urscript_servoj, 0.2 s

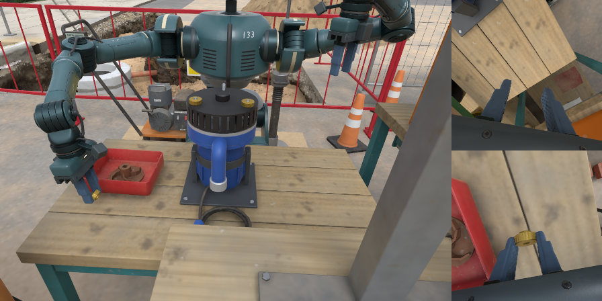R joints 93 42 -105 61 -74 77 -68, 583 -315 787, 1 15 -99, 100 -8 0, 27. L joints 129 63 -94 108 -62 112 -88, 362 294 1052, 0 -1 -100, -67 75 -1, 44. Torso joints 261. Base. Camera 1110 24 1260, -85 -2 -53, -4 100 3
servoj([1.6223, 0.7264, -1.8320, 1.0686, -1.2862, 1.3371, -1.1902]) # right
rq_move(193) # right
servoj([2.2562, 1.0961, -1.6463, 1.8911, -1.0778, 1.9575, -1.5292]) # left
rq_move(153) # left
set_torso([0.261])
set_base([0.000, 0.000, 0.0000])

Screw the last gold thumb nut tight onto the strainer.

servoj([1.6805, 0.6270, -1.9392, 1.1055, -1.4544, 1.3999, -1.0281]) # right
rq_move(254) # right
